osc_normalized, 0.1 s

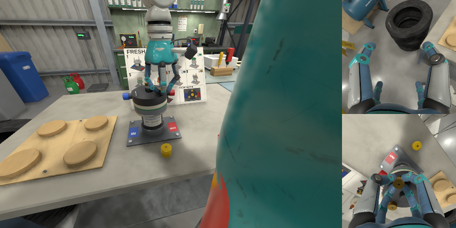R 321 -343 186, 0 -1 -100, 75 66 0, 21, tips 0 -17 123, 16 0 123, 0 17 123, -18 0 123. L 450 314 284, 71 5 -71, 37 -88 30, 122, tips 0 68 123, 68 0 123, 0 -67 124, -68 0 123. Base. Head -58 35. Camera 123 -75 323, 43 -70 -57, -85 -53 0

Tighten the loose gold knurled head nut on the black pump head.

[0.001, 0.000, -0.002, 0.004, -0.006, -0.319, 0.92, 0.000, 0.000, 0.000, 0.000, 0.000, 0.000, 0.000, 0.000, 0.000, 0.000, 0.000, 0.000, 0.000, 0.000, 0.000, 0.000, 0.000, 0.000, -0.95, 0.000, 0.000, 0.000, 0.000, 0.000, 0.000, 0.000, 0.000, 0.000, 0.000, 0.000, 0.000, 0.000, 0.000, 0.000, 0.000, 0.000]
